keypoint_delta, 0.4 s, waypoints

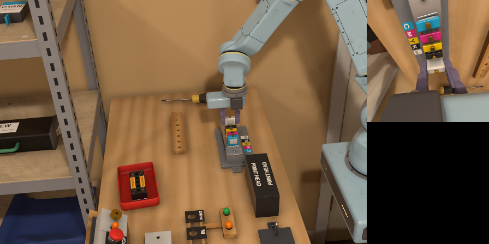R 94 817 1173, 0 100 0, -100 0 -5, 28. Base. Camera 1755, -4 57 82, 100 7 0

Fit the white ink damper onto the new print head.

R499504496472500504528500507 B500500500
